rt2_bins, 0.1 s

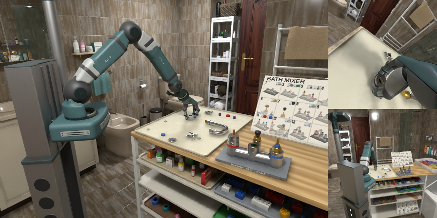R 591 283 903, 0 0 -100, 89 45 0, 38, tips 15 20 124, 24 72 125, 6 73 125. Base. Camera 358 -923 1359, 6 95 -31, 100 -8 -4

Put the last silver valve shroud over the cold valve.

0 128 128 128 128 128 128 194 127 129 128 128 127 128 128 128 128 128 128 128
